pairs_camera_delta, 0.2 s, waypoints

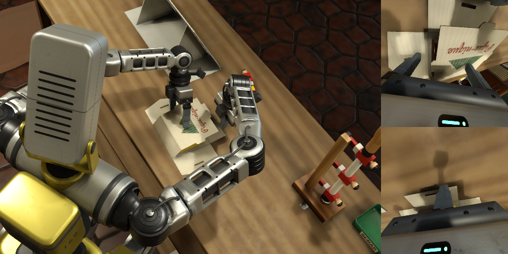R 111 -9 1506, -16 56 82, 48 76 -43, 0. L -37 -38 1499, -3 85 52, 39 49 -78, 108. Base. Camera 1284, 10 -53 -84

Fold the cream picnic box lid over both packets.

R: position x=-8 y=-6 z=-10 rotation rx=+2.8 ry=-6.4 rz=+3.7 grip=+1 | L: position x=-4 y=+8 z=+9 rotation rx=-1.8 ry=+1.2 rz=+1.7 grip=+2 | base forward=+0 left=+0 turn_left=+0.0
